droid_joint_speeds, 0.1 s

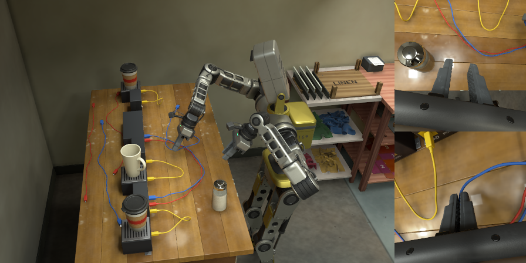R joints 113 10 -100 87 -94 64 85, 529 64 1158, 50 24 -83, 0 -96 -28, 3. L joints 151 78 -98 123 -72 98 39, 344 297 1300, 57 -9 -82, -17 -99 -1, 24. Torso joints 477. Base. Camera 633 1548 2411, -11 -78 -61, -99 14 0

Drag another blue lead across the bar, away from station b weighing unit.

[-0.03, -0.60, -0.16, -0.56, 0.01, 0.31, -0.25, 0.95, 0.00, 0.01, 0.00, 0.00, 0.00, 0.00, 0.00, 0.78, 0.000, 0.000, 0.000, 0.00]
